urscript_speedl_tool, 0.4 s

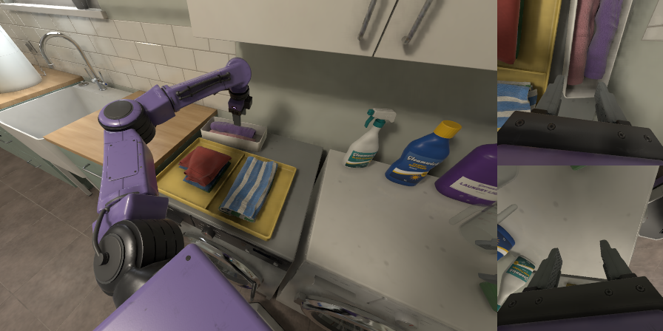R 537 436 122, -16 91 37, -41 28 -87, 62. L -36 393 655, -1 94 34, 33 -31 89, 51. Base. Head 42 46. Camera 573, 0 72 69, 100 0 0

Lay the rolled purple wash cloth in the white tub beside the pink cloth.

speedl(in_tool([-0.025, 0.017, -0.047, 0.00, 0.00, 0.00]), a=5) # right
rq_move(86) # right
speedl(in_tool([-0.059, -0.145, -0.113, 0.05, -0.04, 0.02]), a=5) # left
rq_move(90) # left
set_base([0.000, 0.000, 0.000])
set_head([0.00, 0.00])
